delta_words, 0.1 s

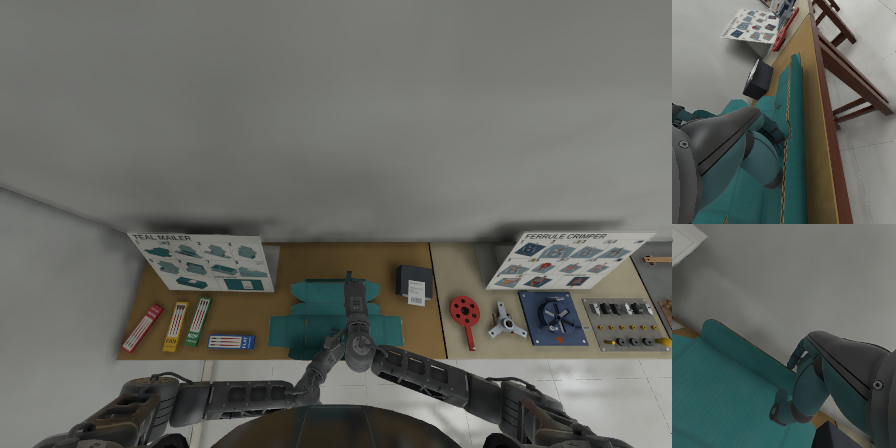R 44 773 77, 0 93 38, 0 -38 93, 21, tips 17 23 106, 16 74 107, 6 43 69, -10 41 61. L -21 917 -100, -16 91 39, -87 6 -50, 31, tips 14 -24 124, 21 -70 126, 4 -70 125, -12 -70 122. Base. Head 0 69. Camera 1696, 0 93 36, 100 0 0

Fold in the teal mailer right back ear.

R right 2 up 13 near 7 tipnear 1 ccw 1 open 4t499496500i500501501m500500505r500499503 L left 8 down 16 away 1 tipleft 1 close 15t512491499i501508499m500500500r500499500 B500500500
